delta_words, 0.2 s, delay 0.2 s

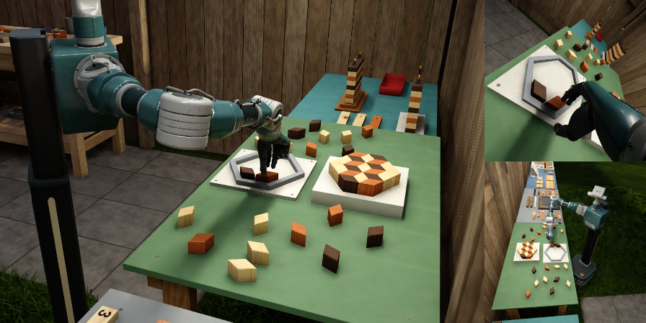R 78 569 1216, -1 100 -1, 34 1 94, 48, tips 15 15 124, 24 78 125, 7 78 125, -10 40 62, -22 40 56. Base. Camera 650, 1 41 91, 100 -1 0

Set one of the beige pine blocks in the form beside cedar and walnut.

R left 15 up 3 near 115 ccw 2 tipright 1 open 1t500500500i500499500m500500500r500500503l500500503 B500500500
